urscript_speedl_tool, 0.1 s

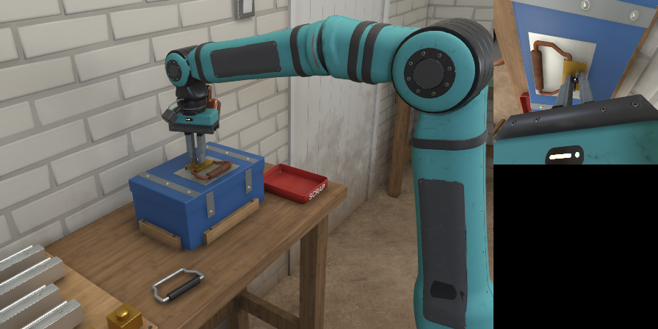R -139 446 993, 0 100 0, -96 0 29, 13. Camera 603, -2 43 90, 100 4 0

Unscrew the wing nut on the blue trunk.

speedl(in_tool([0.000, 0.000, 0.000, 0.00, 0.00, -1.08]), a=5)
rq_move(255)
